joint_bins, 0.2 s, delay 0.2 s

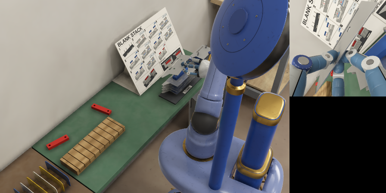R joints 84 28 -8 131 86 85 24, 299 -334 176, 98 2 -18, -18 5 -98, 0, tips 0 -7 146, 5 4 145, -5 4 146. Torso joints 517. Base. Camera -226 1026 1379, 34 -63 -70, -88 -47 -1

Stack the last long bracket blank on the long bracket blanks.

129 134 129 132 138 129 116 65 128 128 128 128 128 128 128 128 128 128 128 128 128
